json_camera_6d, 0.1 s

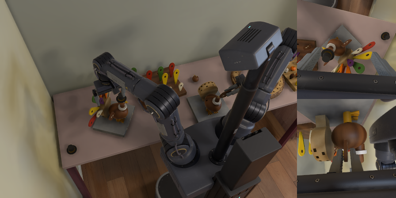R 438 -35 1507, -87 45 18, 28 76 -59, 16. L -171 -3 1235, 1 61 79, -91 34 -25, 110. Base. Camera 1318, 0 -61 -79
{"right": {"position": [0.438, -0.035, 1.507], "rotation": [0.401, 0.462, 0.791, 0.276, 0.763, -0.585], "gripper": 0.016}, "left": {"position": [-0.171, -0.003, 1.235], "rotation": [0.421, 0.718, -0.555, -0.907, 0.337, -0.252], "gripper": 0.110}, "base": [0.000, 0.000, 0.000]}

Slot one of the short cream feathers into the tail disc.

{"right": {"position": [0.443, -0.039, 1.506], "rotation": [0.399, 0.462, 0.792, 0.276, 0.763, -0.584], "gripper": 0.016}, "left": {"position": [-0.171, -0.003, 1.235], "rotation": [0.421, 0.718, -0.554, -0.907, 0.337, -0.252], "gripper": 0.110}, "base": [0.000, 0.000, 0.000]}
